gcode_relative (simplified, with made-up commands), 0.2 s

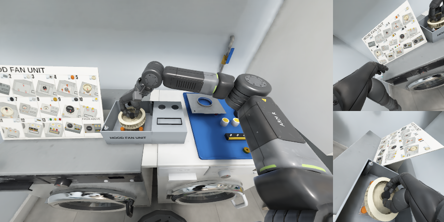R 533 -21 88, -1 0 -100, 54 84 0, 18, tips 14 30 124, 25 64 126, 6 64 125, -9 40 60, -21 40 54. L 331 422 204, 0 0 -100, -100 9 0, 96, tips 15 12 123, 21 -106 124, 4 -106 125, -13 -107 122, -28 -104 102. Base. Head -20 35. Camera 142 -28 445, 69 -28 -67, -34 -94 5

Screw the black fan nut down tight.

T1 G91 G1 X-0.2 Y0.4 Z0.7 A-0.2 B0.1 C-17.7 S3.7
T1 M100 (thumb) 1.2 0.3 -0.2
T1 M100 (ring) 0.1 0.9 -1.4
T1 M100 (little) -0.3 0.8 -1.1
